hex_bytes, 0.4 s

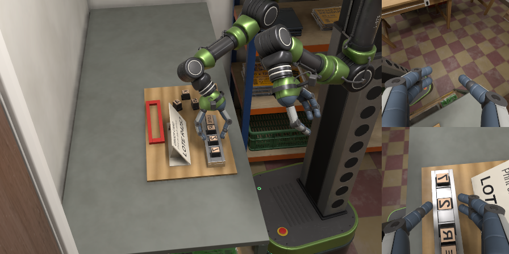R 56 1045 1100, 1 86 -51, -100 -4 -8, 48, tips 0 -33 145, 12 32 147, -12 32 147. L 302 795 882, 58 78 -23, -42 5 -90, 50, tips 0 34 145, 12 -33 147, -12 -32 147. Base. Camera 1116, -1 68 74, 100 2 0

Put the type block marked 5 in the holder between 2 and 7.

6B186762667686AA9898D8008008008008008008008008008027FB7FF8008008009AE800800800800800800800800800800800800
